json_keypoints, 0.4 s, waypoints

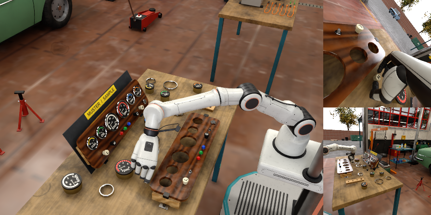R 640 522 5, 14 3 -99, -29 96 -1, 19, tips 24 38 154, 25 95 156, 9 62 105, -14 57 94, -30 56 84. Base. Camera 256 1339 1114, 29 -73 -62, -92 -39 3
{"arm": {"points": [623.7, 517.4, 124.1, 646.0, 502.8, 5.4, 634.7, 540.3, 5.1], "thumb": [24.2, 38.2, 154.4], "index": [24.5, 95.1, 156.3], "middle": [9.1, 62.1, 105.1], "ring": [-14.2, 56.8, 93.6], "little": [-30.2, 55.6, 84.3]}, "base": [0.0, 0.0, 0.000]}

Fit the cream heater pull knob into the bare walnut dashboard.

{"arm": {"points": [623.8, 517.5, 124.0, 645.0, 506.8, 5.3, 636.1, 536.4, 5.1], "thumb": [24.3, 44.2, 154.4], "index": [24.5, 90.1, 156.3], "middle": [9.1, 62.2, 104.6], "ring": [-14.3, 57.2, 93.5], "little": [-30.1, 55.8, 83.6]}, "base": [0.1, -0.2, 0.000]}
